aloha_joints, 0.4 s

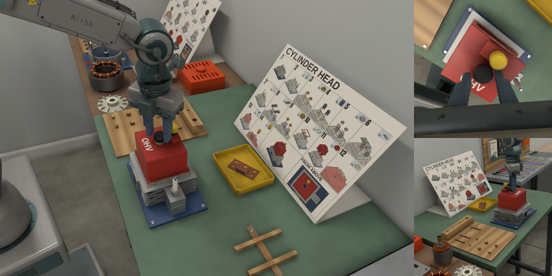R joints 10 4 -5 114 0 62 -45, 440 -101 975, 1 0 -100, 50 -87 1, 36. Torso joints 401. Base. Camera 188 -606 1454, 46 59 -66, 81 -58 5
[0.174, 0.069, -0.089, 1.986, 0.006, 1.079, -0.785, 0.33, 0.401, 0.000, 0.000, 0.000]

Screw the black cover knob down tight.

[0.153, 0.069, -0.106, 1.986, 0.007, 1.081, -0.348, 0.14, 0.401, 0.000, 0.000, 0.000]
